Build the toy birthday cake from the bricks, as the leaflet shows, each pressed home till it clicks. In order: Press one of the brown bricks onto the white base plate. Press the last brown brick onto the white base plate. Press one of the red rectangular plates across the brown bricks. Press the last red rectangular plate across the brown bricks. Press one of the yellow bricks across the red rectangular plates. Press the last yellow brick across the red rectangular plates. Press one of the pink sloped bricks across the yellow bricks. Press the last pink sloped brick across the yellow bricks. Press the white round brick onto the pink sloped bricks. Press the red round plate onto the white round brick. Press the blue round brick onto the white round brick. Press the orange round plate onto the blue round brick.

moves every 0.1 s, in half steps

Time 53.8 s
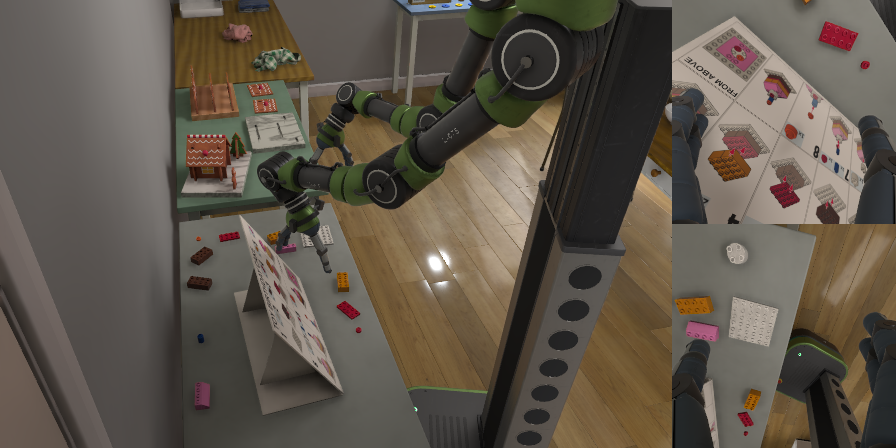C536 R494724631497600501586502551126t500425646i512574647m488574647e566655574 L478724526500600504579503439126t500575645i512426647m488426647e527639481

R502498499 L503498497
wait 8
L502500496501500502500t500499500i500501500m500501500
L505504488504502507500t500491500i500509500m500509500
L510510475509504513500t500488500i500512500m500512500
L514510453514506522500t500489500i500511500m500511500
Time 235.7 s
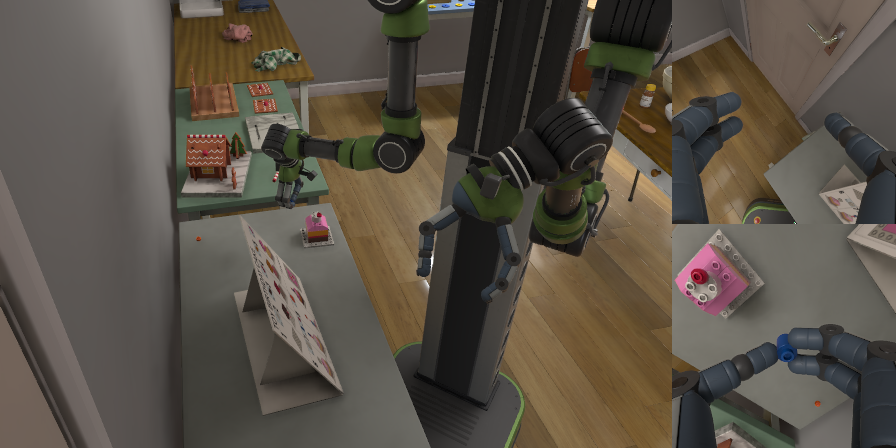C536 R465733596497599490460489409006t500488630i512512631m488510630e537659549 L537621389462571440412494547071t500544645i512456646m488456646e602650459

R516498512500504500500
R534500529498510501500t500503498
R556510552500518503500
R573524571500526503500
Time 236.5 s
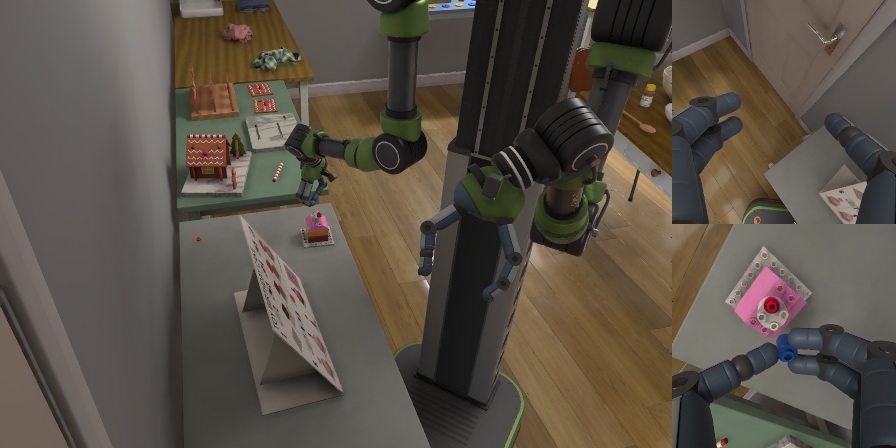C536 R480741610493599490444487418006t500488629i512512631m488510630e536659547 L537621389462571440412494547071t500544645i512456646m488456646e602650459

R508534506
Rt500503499i500495498m500498499
hold
hold
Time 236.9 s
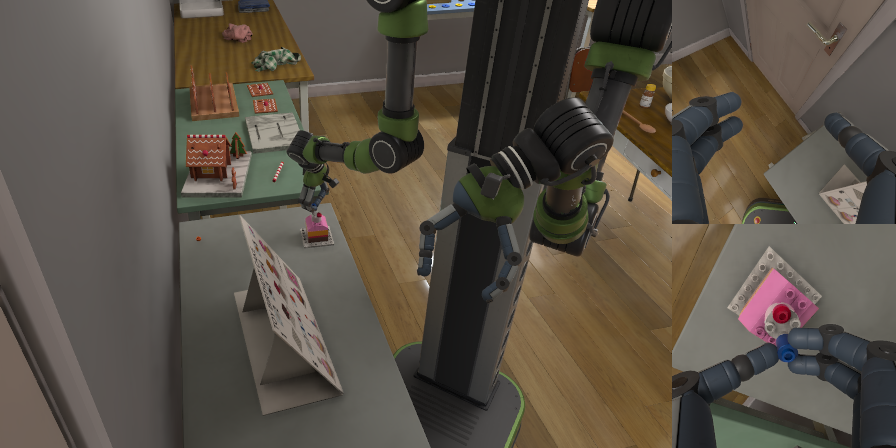C536 R482747611493599490443488419005t500488629i512512631m488510630e535659548 L537621389462571440412494547071t500544645i512456646m488456646e602650459

R501500502
R501506502
R500512503
R498512501
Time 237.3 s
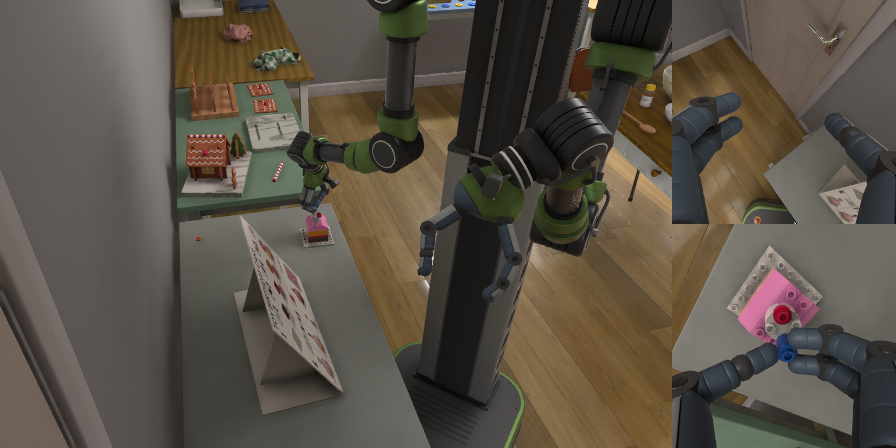C536 R482748611493599490443488419006t500488630i512511631m488510630e534659548 L537621389462571440412494547071t500544645i512456646m488456646e602650459

R500510500
R500506500
R500502500
R502500499
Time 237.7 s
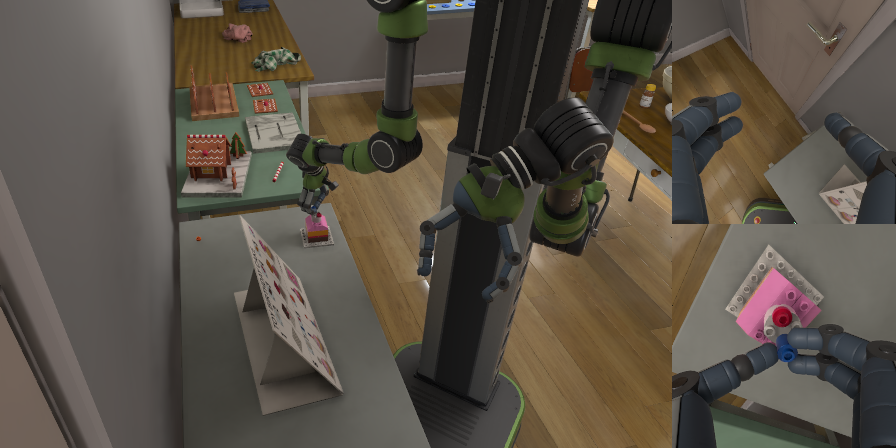C536 R481749611493599490443488419006t500488630i512511631m488510630e534659549 L537621389462571440412494547071t500544645i512456646m488456646e602650459

R506500500
R505500503
R504500505
R500500506
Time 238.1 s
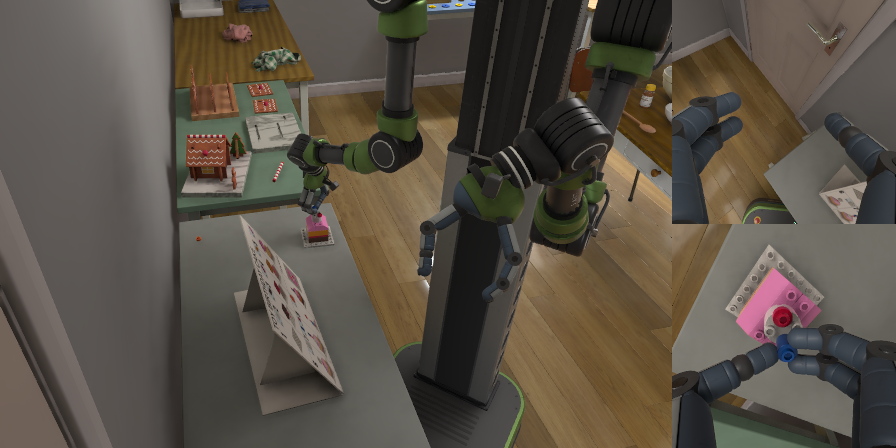C536 R482749611493599490443488419006t500488630i512511631m488510630e534659548 L537621389462571440412494547071t500544645i512456646m488456646e602650459

R497500503
R497500500
hold
R502502499
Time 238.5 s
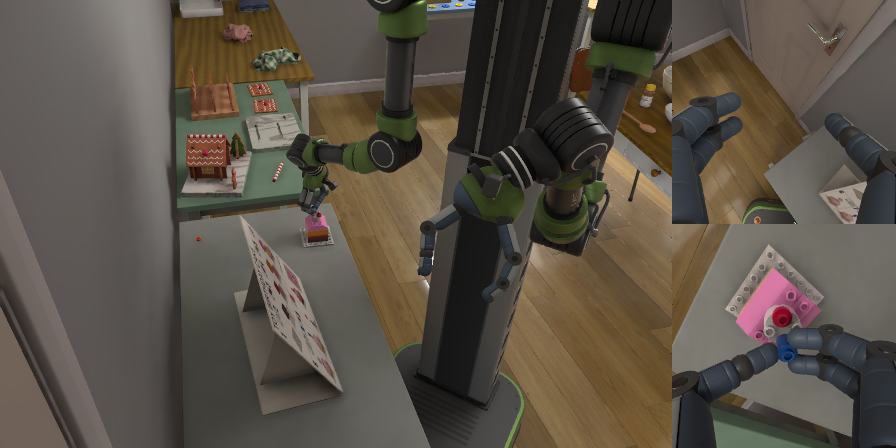C536 R481749612493599490443488419006t500488630i512511631m488510630e534659549 L537621389462571440412494547071t500544645i512456646m488456646e602650459

R503504500
R503508500
R503514500
R503516500t500504498i500495496
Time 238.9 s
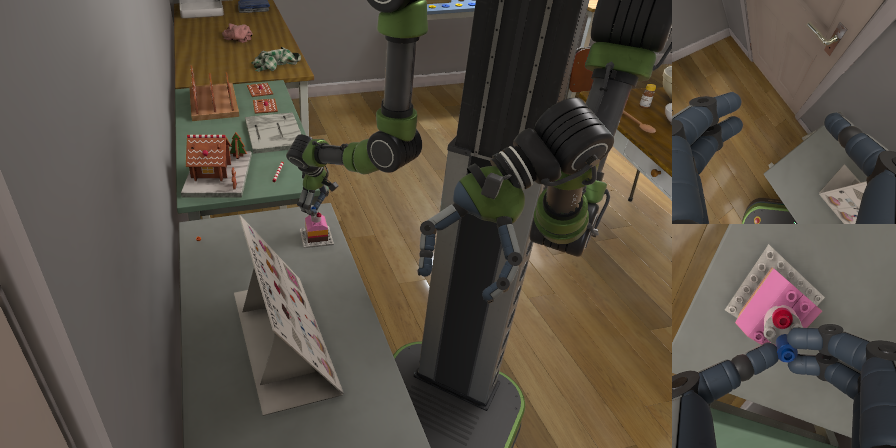C536 R481750612493599490443488419006t500488630i512511631m488510630e533659549 L537621389462571440412494547071t500544645i512456646m488456646e602650459

Rm500497499
R503504500t500504498m500497499
R503498500
hold
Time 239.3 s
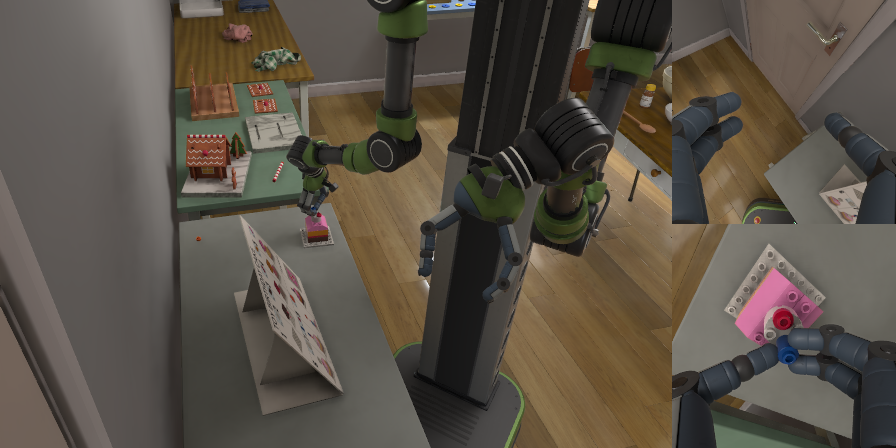C536 R481751611493599490443488419005t500488629i512512630m488510630e533659549 L537621389462571440412494547071t500544645i512456646m488456646e602650459

R503498500i500494497
Rt500502500i500495498m500498499
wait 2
R501498502t500501499i500498498m500499499
R501498502i500500499m500499500
R501496502t500499500i500502500m500502500
Rt500497500i500503500m500503500
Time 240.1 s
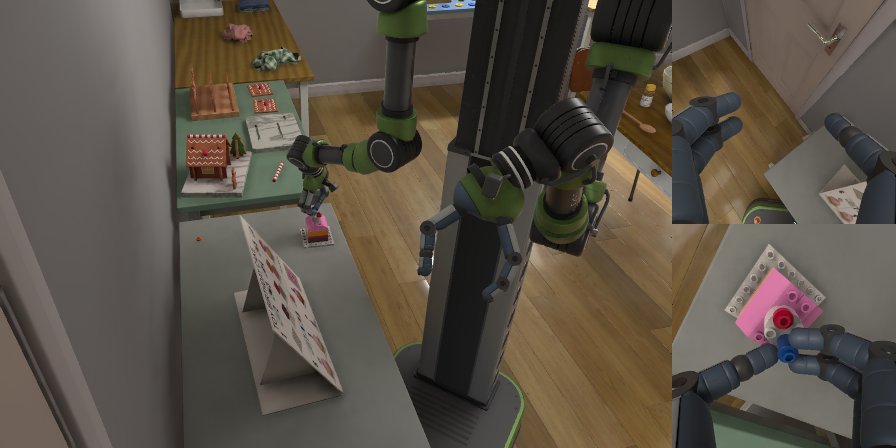C536 R482750611493599490443488419007t500487629i512513631m488511631e533659549 L537621389462571440412494547071t500544645i512456646m488456646e602650459

Rt500496500i500504500m500504500
Rt500492500i500508500m500509500
Rt500494500i500506500
Rm500505500
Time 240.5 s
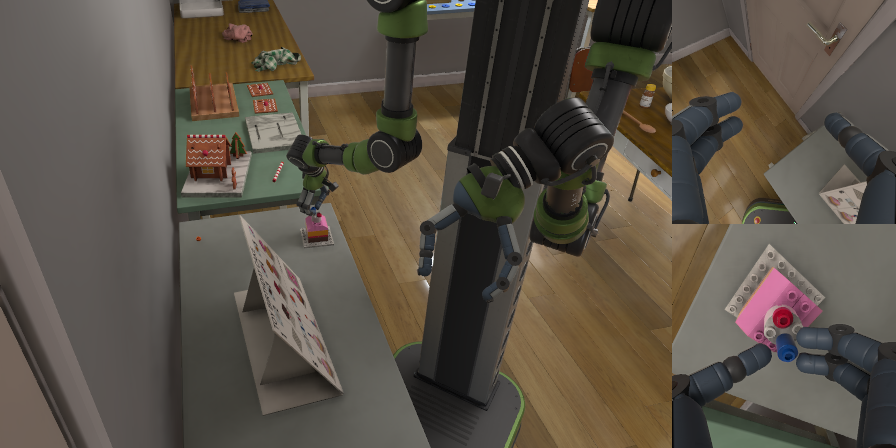C536 R482750611493599490443488419021t500481629i512519631m488518631e533659549 L537621389462571440412494547071t500544645i512456646m488456646e602650459

Ri500501500m500502500
R501496502i500499500
R501480502i500499500
R498460501501500502500
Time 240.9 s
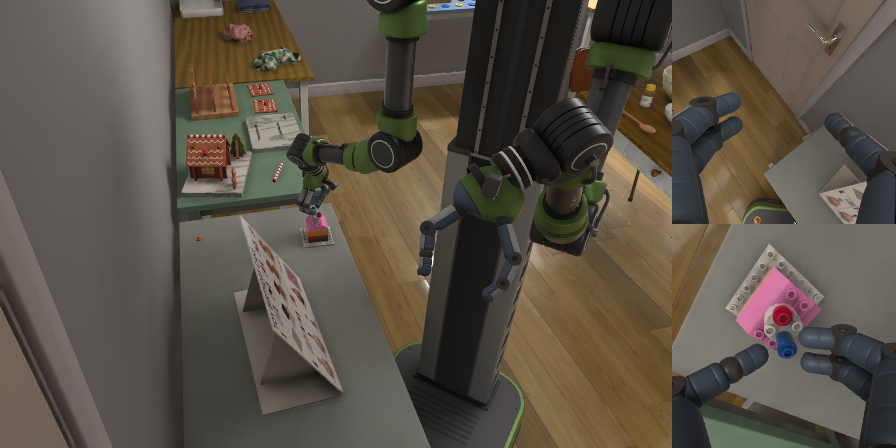C536 R481748612493599490443488419023t500479629i512519631m488520631e534659549 L537621389462571440412494547071t500544645i512456646m488456646e602650459

R486438502507496505500
R467424502511490509500
R440416505516482515500
R420414506520476517500
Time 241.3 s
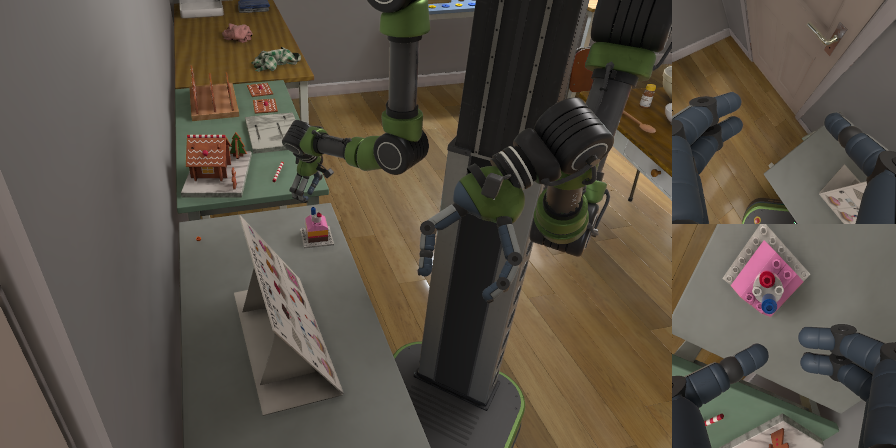C536 R476737612489599495447490416023t500479629i512519631m488520631e537659546 L537621389462571440412494547071t500544645i512456646m488456646e602650459

R406418508524472519500
R399420509524470519500
R394426510523468517500
R393428511520466514500
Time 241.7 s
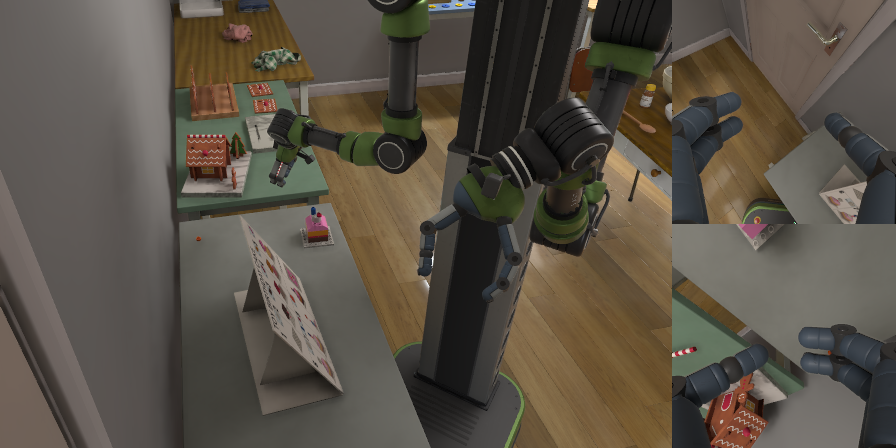C536 R456721614477597508467500406023t500479629i512519631m488520631e537659548 L537621389462571440412494547071t500544645i512456646m488456646e602650459

R393432511518464511500
R393432514516462510500
R400436513514464507500
R408442514511468504500
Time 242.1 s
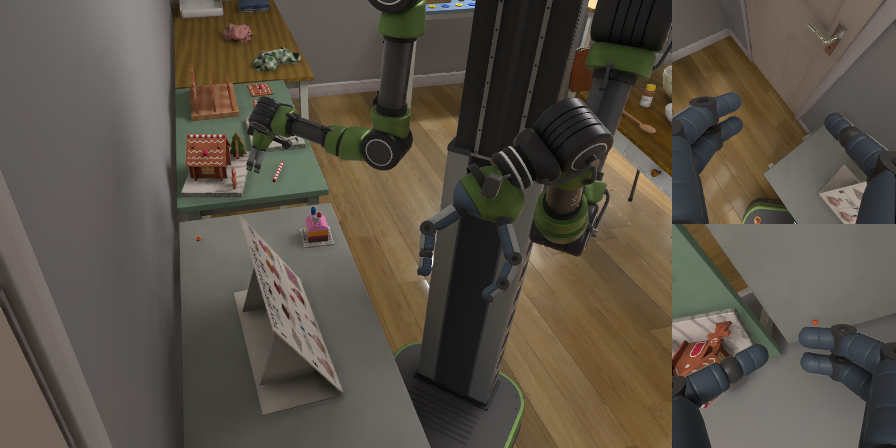C536 R437710616471595511488508401023t500479629i512519631m488520631e529659552 L537621389462571440412494547071t500544645i512456646m488456646e602650459

R424452511508472501500
R441462509506478500500
R466476506
R487488503503494500500
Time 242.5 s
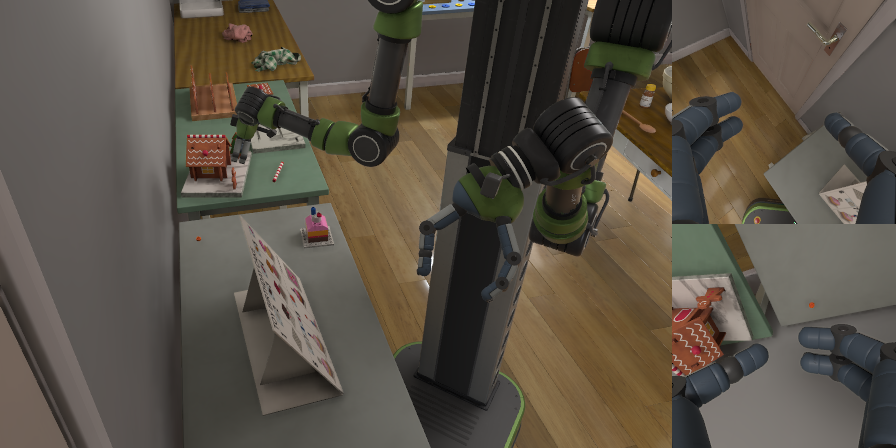C536 R427704617469595511499511401023t500479629i512519631m488520631e522659556 L537621389462571440412494547071t500544645i512456646m488456646e602650459

hold
hold
hold
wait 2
R501502502 L503502500
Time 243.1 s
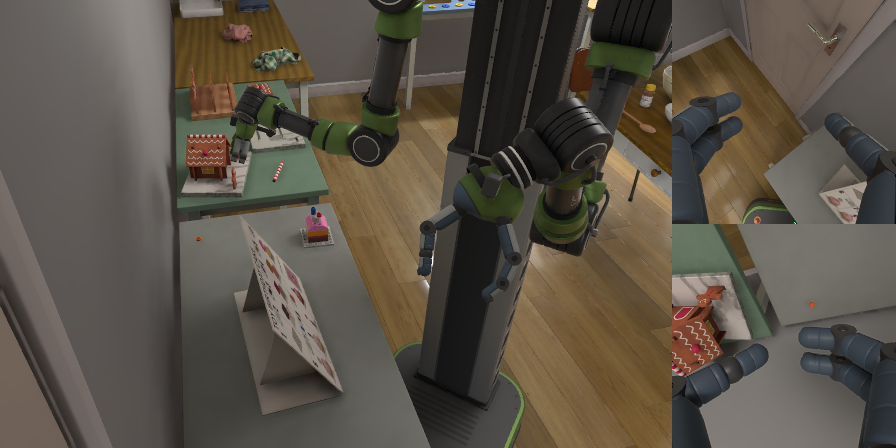C536 R427704617469595511500512401023t500479629i512519631m488520631e522659556 L537621389462571440412494547071t500544645i512456646m488456646e602650459

R501510502e498510501 L503510500e499510498
R501520502e498522501 L503522500e499522498
R503534500e500538500 L504534502e499536498
R503544500e500546500 L504546502e500546500
